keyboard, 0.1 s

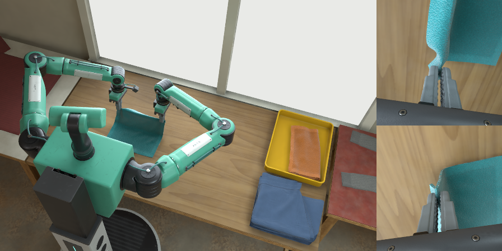R -81 1661 1251, -6 99 -15, -33 -16 -93, 5. L -308 1659 1325, -6 99 -13, -33 -14 -93, 5. Base. Camera 1780, 3 81 59, 100 -3 0

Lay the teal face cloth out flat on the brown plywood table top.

R> d4 f10 w11 z2 L> d4 f10 w11 z2
